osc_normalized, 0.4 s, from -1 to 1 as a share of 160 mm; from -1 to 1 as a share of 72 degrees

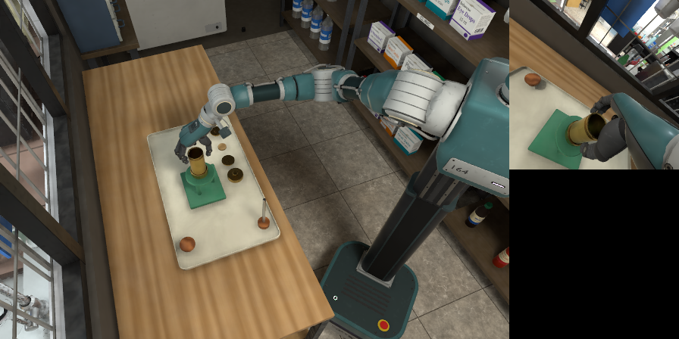R 205 -695 971, -1 1 -100, 76 -65 -1, 58, tips 15 11 125, 24 83 125, 7 83 126, -10 40 66, -21 39 59. Base. Camera 713 -160 1861, -50 -31 -81, -52 85 -1

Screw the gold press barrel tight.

[-0.001, 0.005, -0.005, -0.004, -0.002, 0.472, -0.19, 0.000, 0.000, 0.000, 0.000, 0.000, 0.000, 0.000, 0.000, 0.000, 0.000, 0.000, 0.000, 0.000, 0.000, 0.000, 0.000, 0.000, 0.000]
